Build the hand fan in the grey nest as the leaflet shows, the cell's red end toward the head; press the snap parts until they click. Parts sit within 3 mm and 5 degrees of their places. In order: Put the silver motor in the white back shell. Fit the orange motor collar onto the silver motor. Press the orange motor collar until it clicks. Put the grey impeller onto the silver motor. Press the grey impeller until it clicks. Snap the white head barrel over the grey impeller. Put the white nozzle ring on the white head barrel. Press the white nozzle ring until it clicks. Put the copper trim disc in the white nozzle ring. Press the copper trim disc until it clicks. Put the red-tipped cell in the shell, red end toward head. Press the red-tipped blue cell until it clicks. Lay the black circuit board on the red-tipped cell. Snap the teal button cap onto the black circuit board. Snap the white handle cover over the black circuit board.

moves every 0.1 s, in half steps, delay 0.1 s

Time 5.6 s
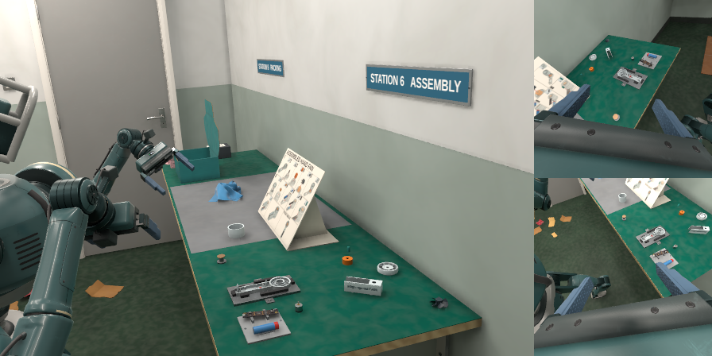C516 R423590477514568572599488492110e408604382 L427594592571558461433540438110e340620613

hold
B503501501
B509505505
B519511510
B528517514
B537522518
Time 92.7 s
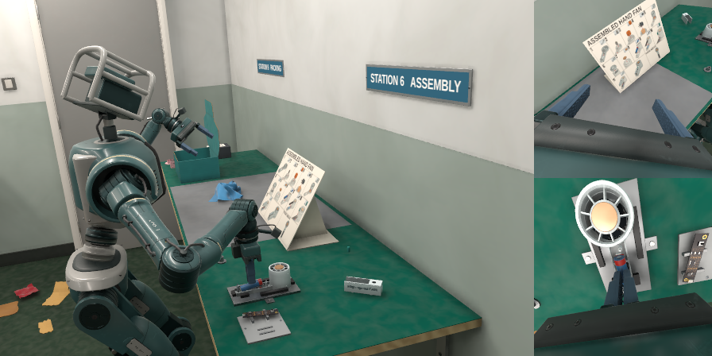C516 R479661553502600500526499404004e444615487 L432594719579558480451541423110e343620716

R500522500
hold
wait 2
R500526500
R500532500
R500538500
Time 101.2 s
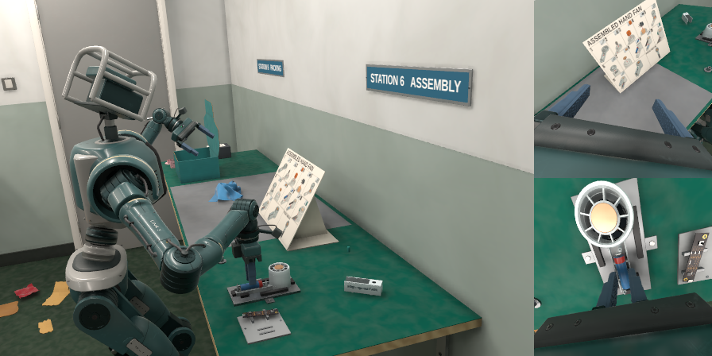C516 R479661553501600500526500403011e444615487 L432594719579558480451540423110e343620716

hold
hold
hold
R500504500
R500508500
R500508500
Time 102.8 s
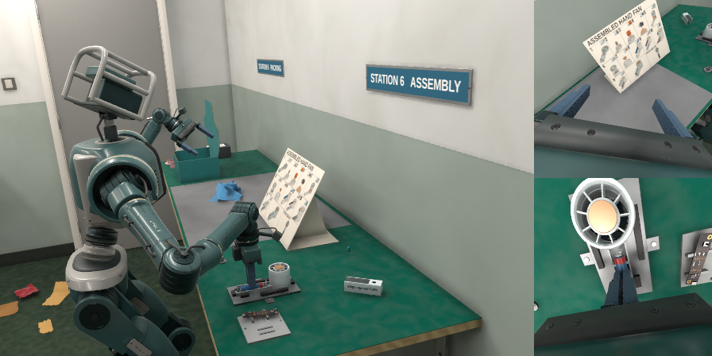C516 R479663553501600500526500403004e444615487 L432594719579558480451541423110e343620716

R500508500
R500504500
hold
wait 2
R499488498
R501474493500500500540
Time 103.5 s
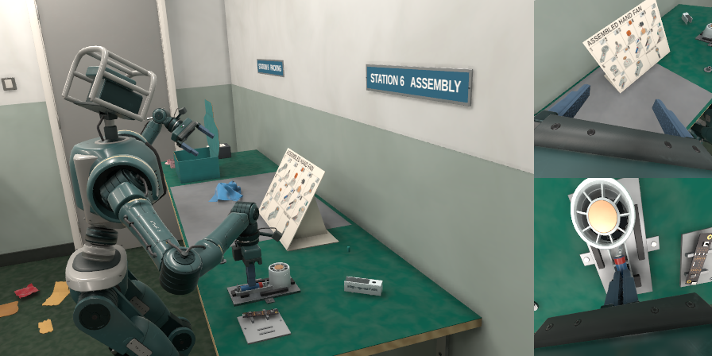C516 R479662553501600500526500403004e444615487 L432594719579558480451540423110e343620716

R505466473503502496500
R508470452504506489500
R511478435505510482500
R516486428506514475500
R517492423504516471500
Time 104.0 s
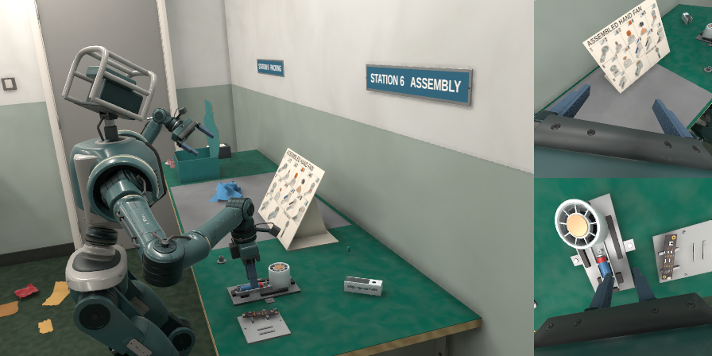C516 R481655540514599503519500402044e434600475 L432594718579558480451540423110e343620716

R517494419504518471500
R516498426504514476500
R513502438504510480500
R508512456501506488500
R503520474
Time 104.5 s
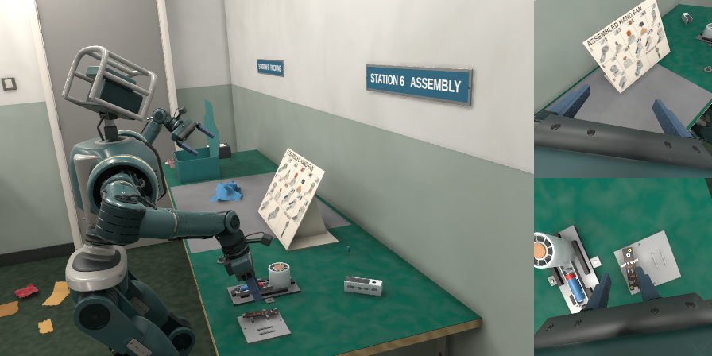C516 R485655522534594503508500400044e421574468 L432594719579558480451540423110e343620716

R502518490
R501508497
hold
hold
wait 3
R500512500500502500488
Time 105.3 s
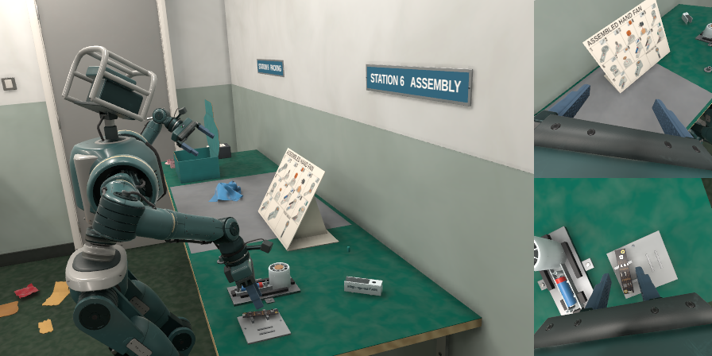C516 R485658521534594503508500400044e421575468 L432594719579558480451540423110e343620716

R502524499
R502530499
R502528499
R500528500
R498524501
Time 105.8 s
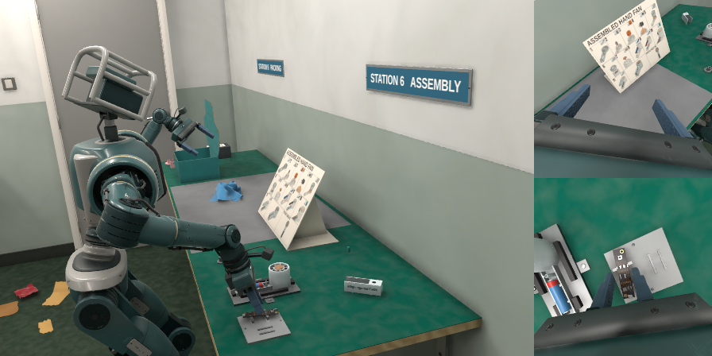C516 R485664520534594502507500400032e423580468 L432594719579558480451540423110e343620716

R500514500
R500504500
R500500500
R500500500502500499482
hold
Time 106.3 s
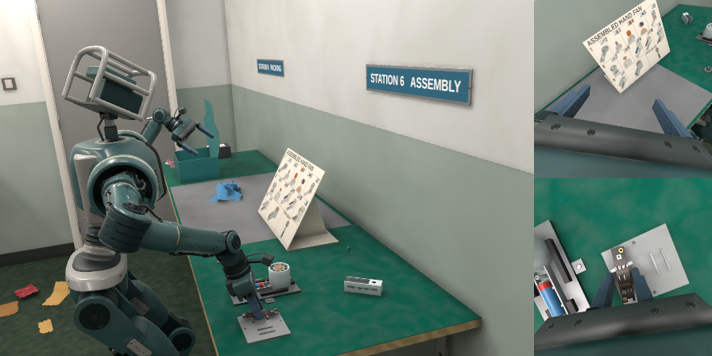C516 R485667521534594503507500400028e423581468 L432594719579558480451540423110e343620716

hold
hold
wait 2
R500484500500500500504
R499468503
R496452520
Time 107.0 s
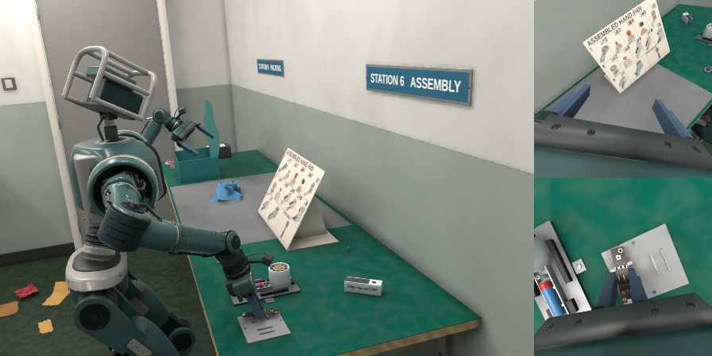C516 R485664520534594503507501400021e422578468 L432594718579558480451540423110e343620716

R490444540498498501500
R487444562497490499500
R484450578500482500500
R482458586500480500500
R481466589500480500500
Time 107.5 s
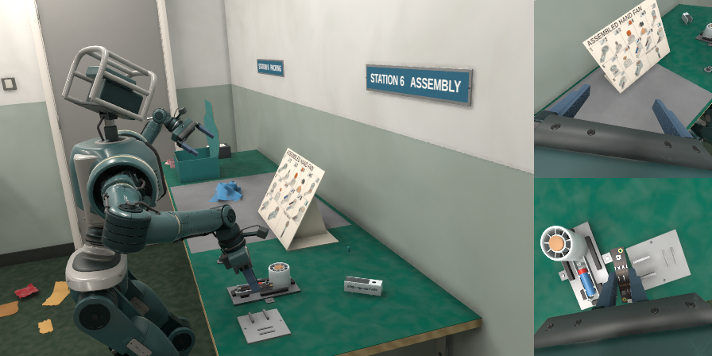C516 R482650535534594505516500401021e427588470 L432594719579558480451540423110e343620716

R483484581500484500500
R487506566500488500500e544576537
R491534542
R494554520
R497554508
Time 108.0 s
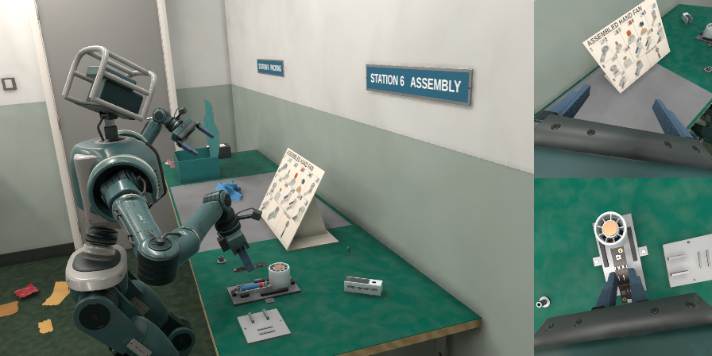C516 R478652553533594508526499404021e435606477 L432594719579558480451540423110e343620716

R499540503
R500522500
hold
R500502500
hold
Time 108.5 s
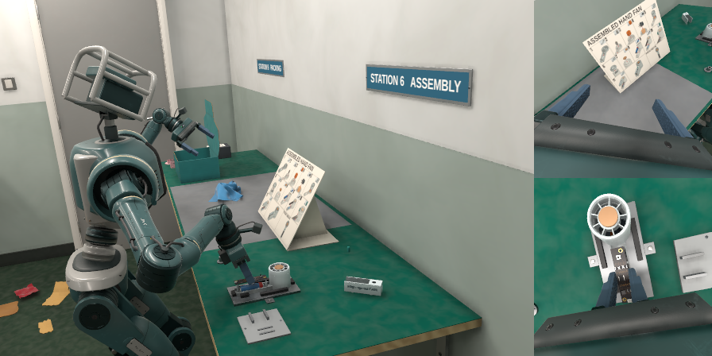C516 R478660553533594509526499404021e435608478 L432594719579558480451540423110e343620716

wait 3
R503502501502500499500
R505504502
R504510500
R501514502
R500514500
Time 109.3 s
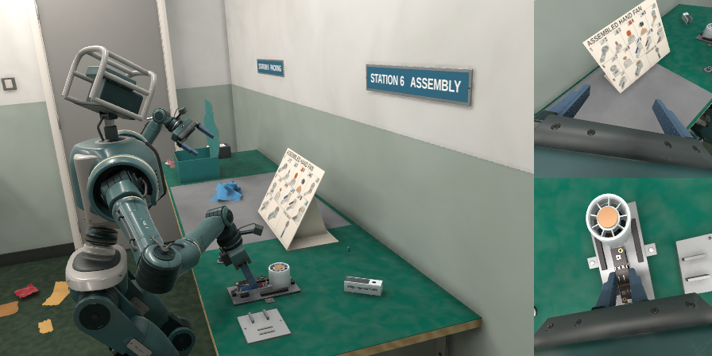C516 R479662553534594509526500404021e434609478 L432594719579558480451540423110e343620716

R500512500
hold
hold
hold
R500502500500502500511
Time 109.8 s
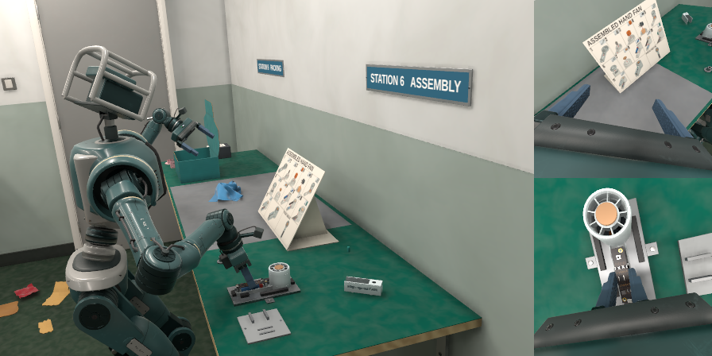C516 R479663553533594509526500404021e434610478 L432594719579558480451540423110e343620716

hold
hold
hold
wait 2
R500486500
R502466499
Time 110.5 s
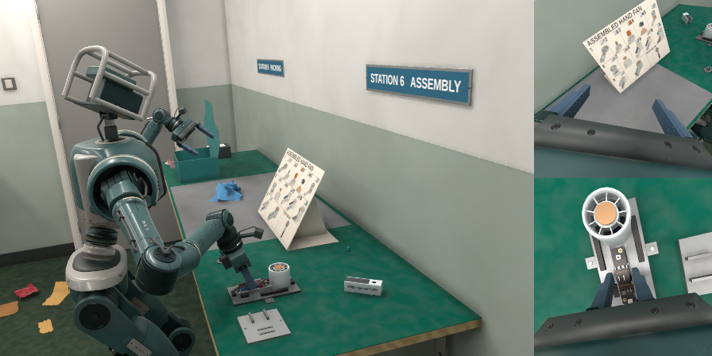C516 R479662553533594509526500403032e434610478 L432594719579558480451540423110e343620716

R506446504
R516434510
R535440523502498499500
R558454534501496497500
R575474546500494496500
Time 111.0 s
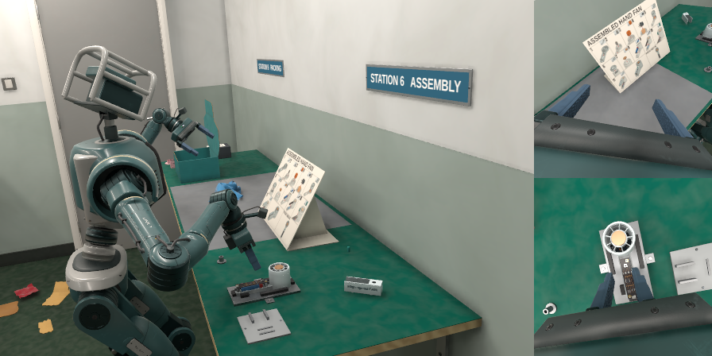C516 R486647558534593510527501404032e442611483 L432594718579558480451540423110e343620716

R586488554502494495500
R589500555503494492500
R589504555503494492500
R589508557501494493500
R590508559501494493500
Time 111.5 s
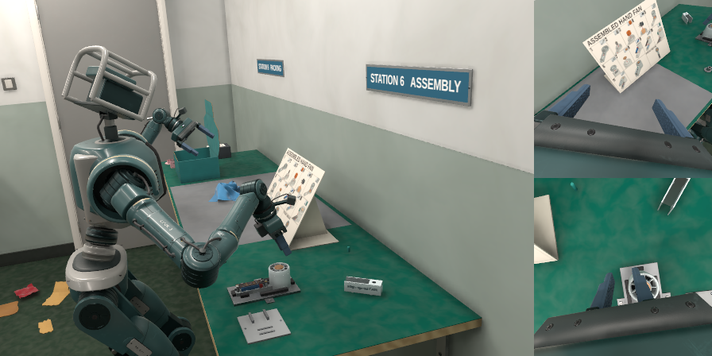C516 R510646573538591513533500405032e456619502 L432594718579558480451540423110e343620716

R588508558504494494500
R588508560503494492500
R587508561503492492500
R586508563503492492500
R584510564505492491500
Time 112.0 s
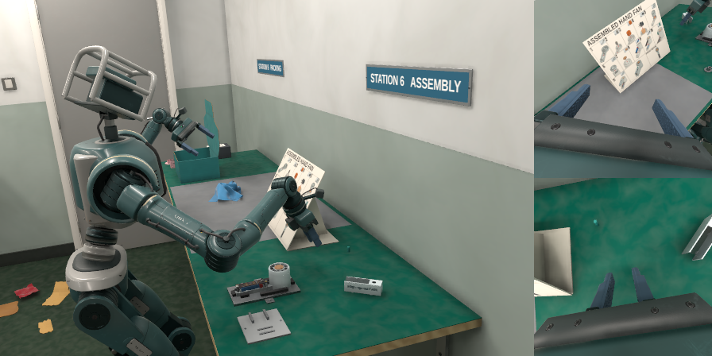C516 R533648589542589518539501408032e466618521 L432594719579558480451540423110e343620716

R582510565504492489500
R583512567504490489500
R579512568504490489500
R570516562505492491500
R557518550505494491500
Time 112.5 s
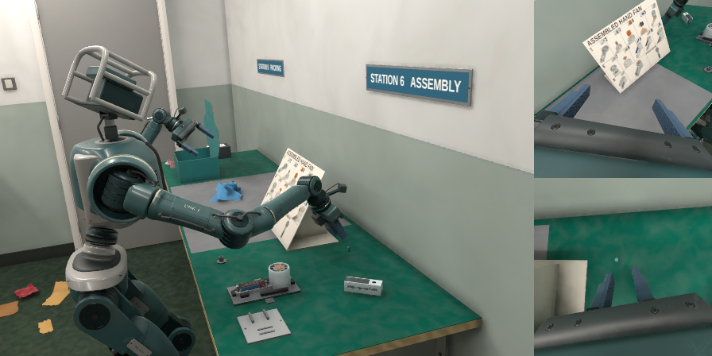C516 R554651607546585525547500412032e472613545 L432594719579558480451540423110e343620716

R539522530
R521526516
R509520505
R504510500
hold
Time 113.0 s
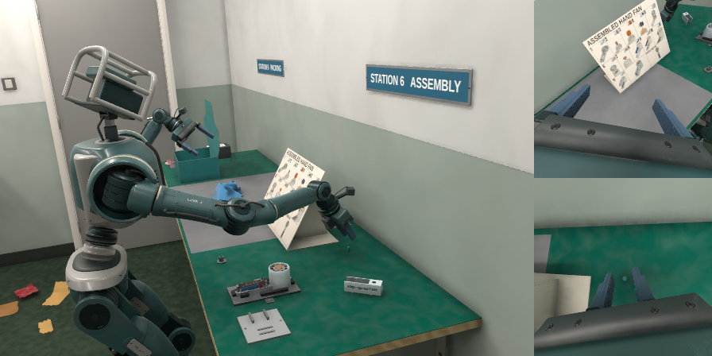C516 R560656612548584526548500412032e472610553 L432594719579558480451540423110e343620716

hold
R500500500
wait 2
R498516501
R495530504500500500488
R495538504
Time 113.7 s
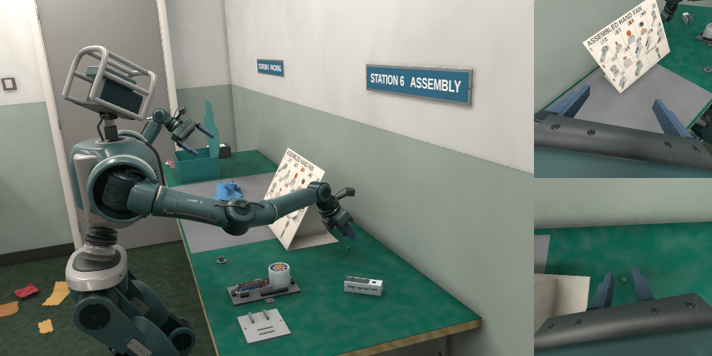C516 R560658612548584526548500412031e472612554 L432594719579558480451540423110e343620716

R496534502
R498532501
R500528500
R500516500
hold
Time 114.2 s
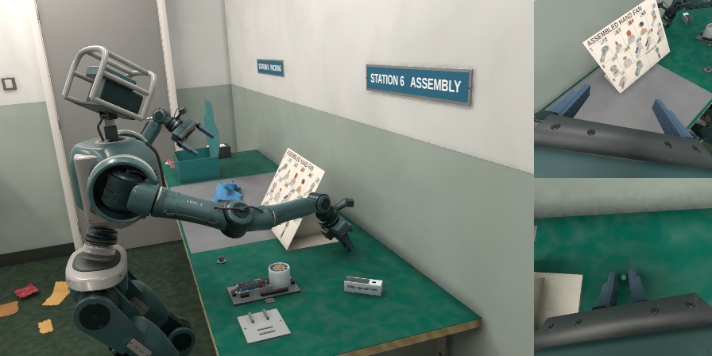C516 R559666612548584526548500412020e470614556 L432594719579558480451540423110e343620716

R500500500
R500500500500500500480
hold
hold
hold
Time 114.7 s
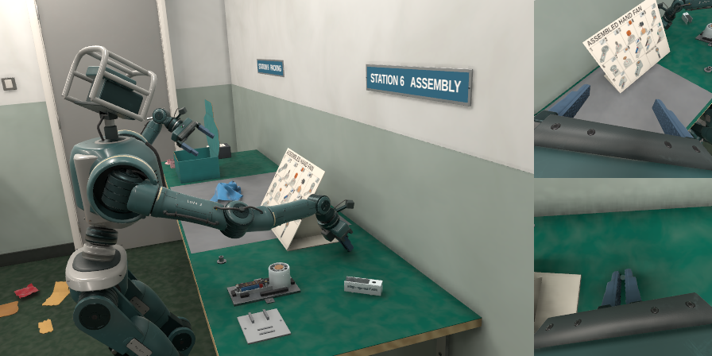C516 R559666612548584526548500412009e470614556 L432594719579558480451540423110e343620716

hold
hold
R500484500
R498468496
R491456476
R480454450
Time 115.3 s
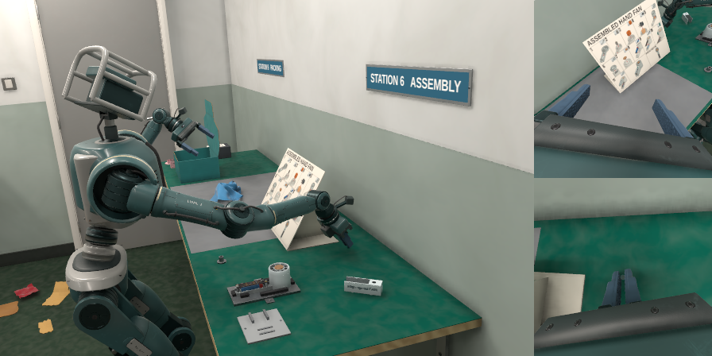C516 R558661610548584526548500412008e471614551 L432594719579558480451540423110e343620716

R470460428
R463470413
R460480406499498503500
R458484403
R452486405e464512402
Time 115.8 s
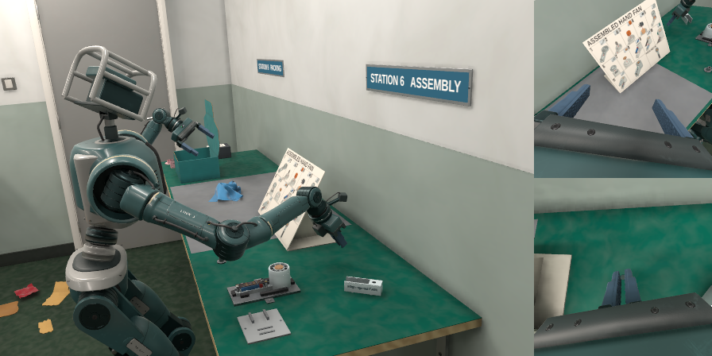C516 R549653588548584526548500412008e467617523 L432594719579558480450540423110e343620716

R445486409
R436484417
R428484424
R418484435
R411486447
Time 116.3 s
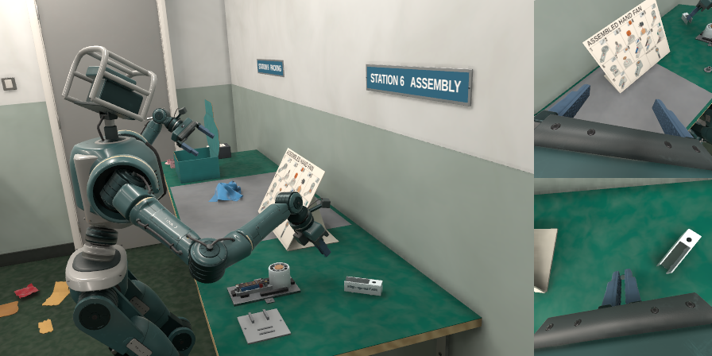C516 R530648566548584526548500412008e454617497 L432594718579558480450540423110e343620716

R403486460
R399486469
R397486474
R397488480
R404496484
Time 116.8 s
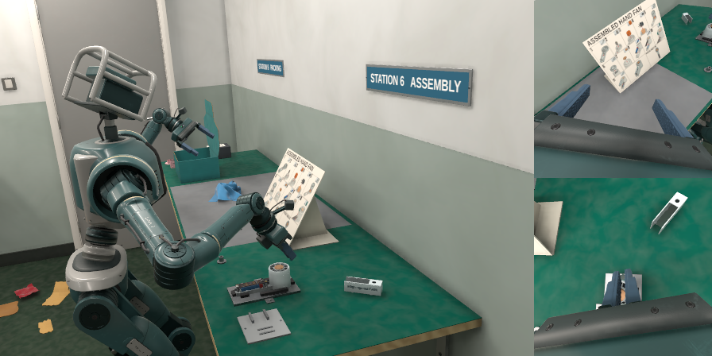C516 R503645558548584526548500412008e439607479 L432594718579558480451540423110e343620716

R413504486
R430522489
R450536493
R473542495
R492536497
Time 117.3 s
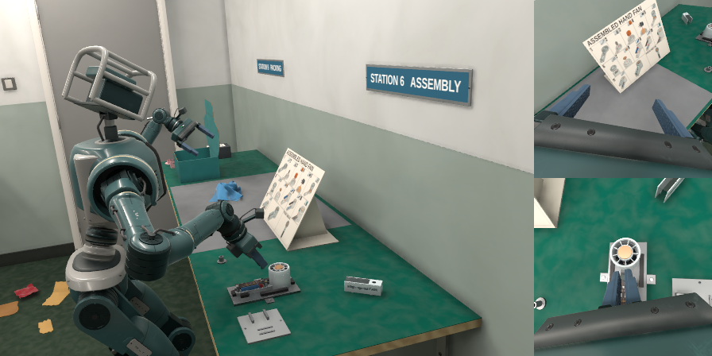C516 R487651556548584526548500412008e430599473 L432594719579558480451540423110e343620716

R499524498
hold
R500502500
hold
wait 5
R501504502
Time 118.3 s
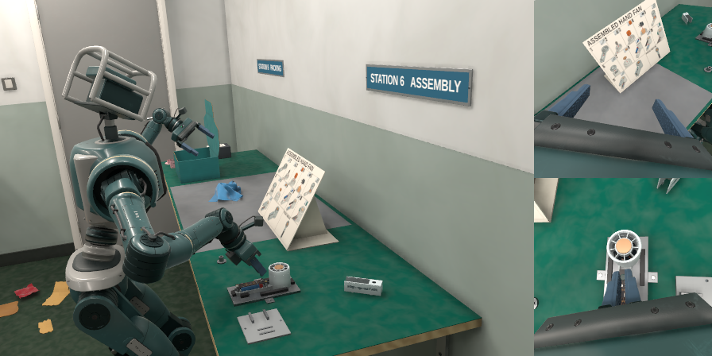C516 R487654555548584526548500412008e430600473 L432594719579558480451540423110e343620716

R500508504
R499514503
R500516500
R500514500
R500512500
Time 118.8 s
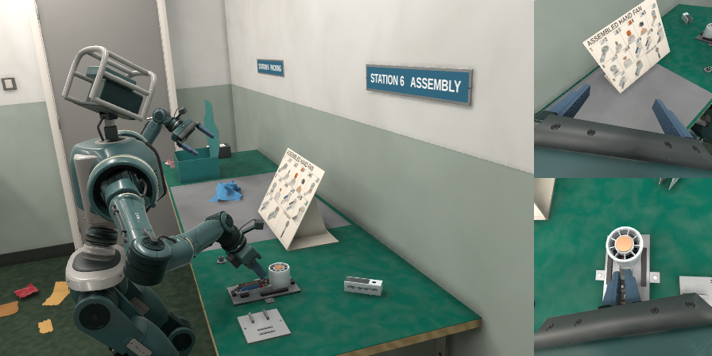C516 R487658556547584526548500413008e430602473 L432594719579558480451540423110e343620716

hold
hold
hold
R500508500
R500512500
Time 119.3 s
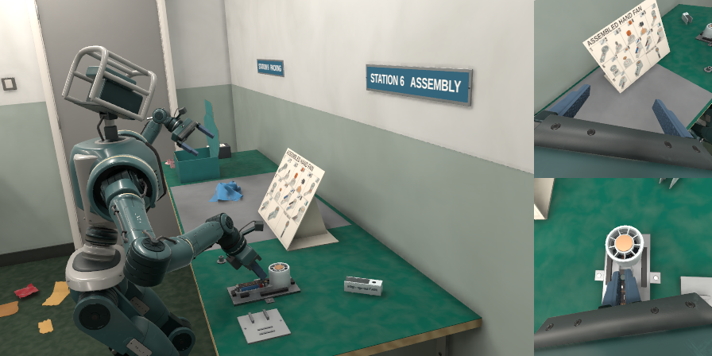C516 R487658556548584526548500413008e430602474 L432594719579558480451540423110e343620716

R499516498
R499520498
hold
hold
R499510498
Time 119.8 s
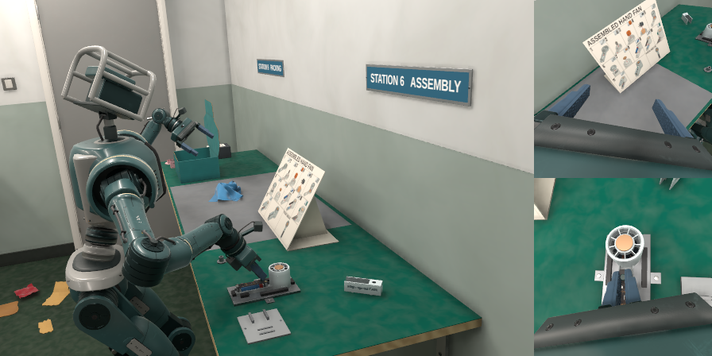C516 R487658556549583527549499413008e430602473 L432594719579558480451541423110e343620716

R499504498
hold
hold
R500504500
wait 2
R500504500500500500510
hold
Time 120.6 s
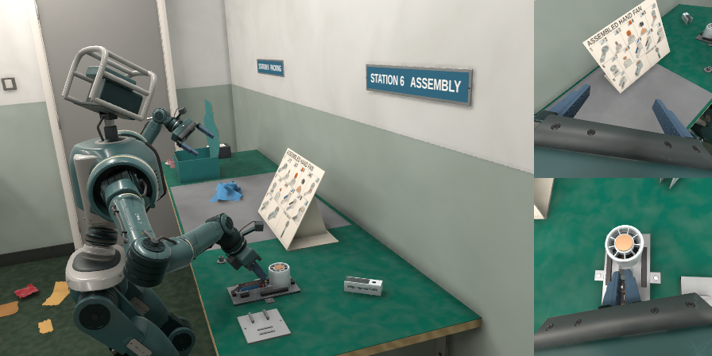C516 R487658556548584526548500413008e430603474 L432594719579558480451540423110e343620716

hold
hold
hold
hold
hold
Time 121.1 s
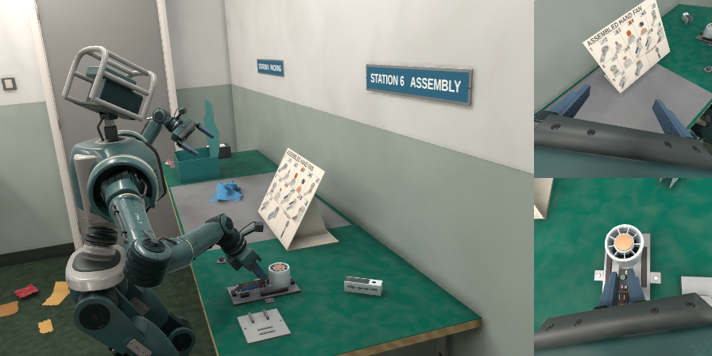C516 R487659556548584526548500413018e430603474 L432594719579558480451540423110e343620716

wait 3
R500484500
R500468500
R504454498
R513450498498502501535
R529468495499508503500
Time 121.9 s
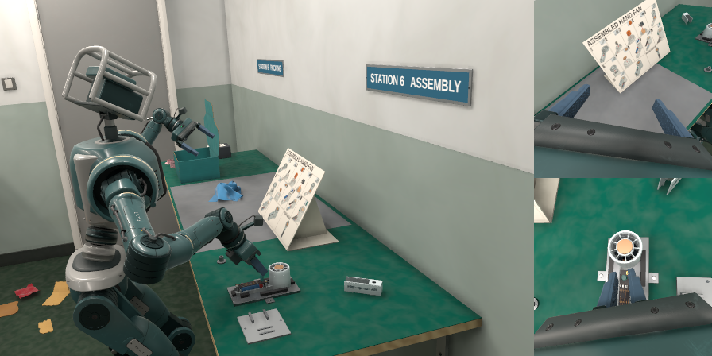C516 R488651556548584526548500412019e431600473 L432594719579558480451540423110e343620716

R548490493498518505500
R568502490496526506500e538546533
R585504488496532506500e547548542
R591504485497534508500
R591504485497534508500
